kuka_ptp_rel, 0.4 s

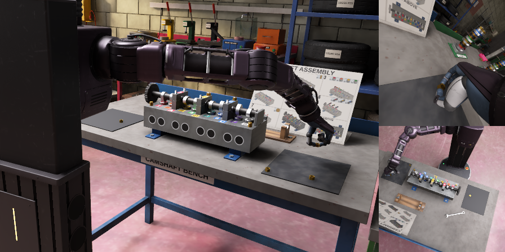R joints 93 72 -120 61 68 -46 66, 480 -617 49, 0 0 -100, 50 -86 0, 4, tips 14 26 90, 15 49 92, 5 37 56, -8 34 50, -18 33 46. Torso joints 641. Base. Camera -676 -611 445, 89 34 -31, 37 -93 5

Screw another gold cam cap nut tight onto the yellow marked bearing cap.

PTP_REL {A1 10.54, A2 10.00, A3 7.54, A4 15.28, A5 5.38, A6 -5.46, A7 -29.52}
GRIP(0.0)
SET_middle({middle_x 0.0, middle_y 0.0, middle_z -1.5})
SET_ring({ring_x 0.1, ring_y -0.1, ring_z -2.0})
SET_little({little_x 0.0, little_y 0.0, little_z -1.0})
